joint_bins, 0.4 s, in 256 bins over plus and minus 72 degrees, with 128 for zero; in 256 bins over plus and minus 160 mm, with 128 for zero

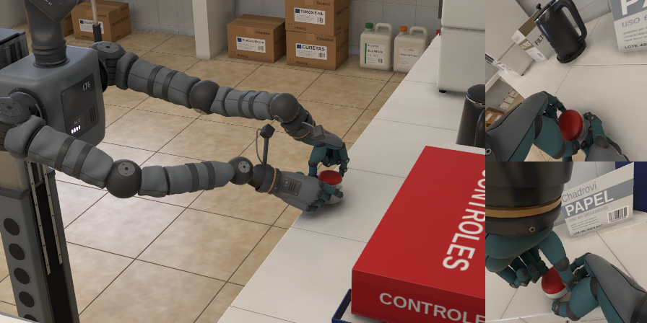R joints 64 -8 -74 43 -163 25 -66, 637 184 26, 26 80 -54, 96 -29 3, 37, tips 17 11 124, 15 81 125, 6 45 63, -10 43 56, -22 42 51. L joints 75 6 -46 41 11 -94 74, 638 194 56, 0 0 -100, -56 -83 0, 37, tips 15 -11 124, 15 -82 125, 6 -44 73, -10 -40 64, -21 -39 58. Torso joints 675. Camera 1196 -1332 952, -40 79 -46, 90 43 -5

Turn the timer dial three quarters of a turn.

128 128 128 128 128 128 128 59 128 128 128 128 128 128 128 128 128 128 128 128 128 128 128 116 151 129 164 151 145 84 58 128 122 127 128 133 127 128 128 126 128 128 126 129 127 126 128
